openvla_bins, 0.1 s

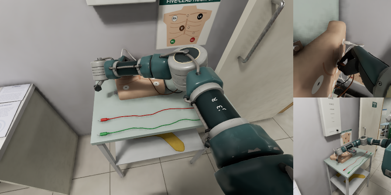R -69 -133 714, 76 17 63, -36 -70 62, 0, tips 15 36 124, 16 57 125, 7 45 63, -10 43 56, -22 42 51. Base. Head -10 50. Camera 529, 0 -64 -77

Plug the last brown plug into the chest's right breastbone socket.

128 126 127 128 128 128 0 128 128 128 128 128 128 128 128 128 128 128 128 128 128 128 128 128 128 128 128
